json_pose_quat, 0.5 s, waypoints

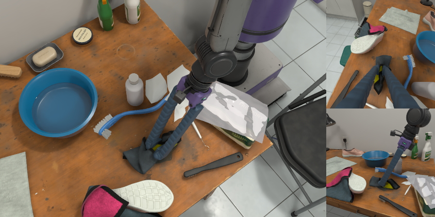R 704 286 37, 42 2 -91, 5 -100 0, 10. Camera 950 594 1153, -28 -33 -90, -81 59 3
{"arm": {"position": [0.704, 0.286, 0.037], "rotation": [0.004, -0.976, -0.027, -0.215], "gripper": 0.010}}

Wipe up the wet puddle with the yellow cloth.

{"arm": {"position": [0.704, 0.294, 0.048], "rotation": [0.006, -0.976, -0.027, -0.215], "gripper": 0.005}}
